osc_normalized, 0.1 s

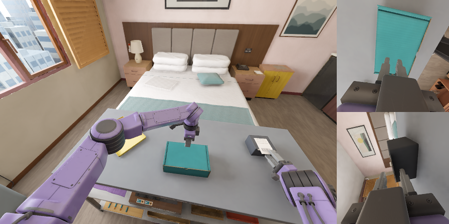R 638 -485 898, 96 26 -9, -9 -1 -100, 36. L 568 -11 989, -2 0 -100, -100 -4 2, 19. Base. Camera 134 15 1554, 76 14 -64, 18 -98 0

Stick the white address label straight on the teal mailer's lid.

[0.000, 0.000, 0.000, 0.000, 0.000, 0.000, 0.23, 0.010, 0.000, 0.009, -0.002, 0.003, 0.003, 1.00, 0.000, 0.000, 0.000]
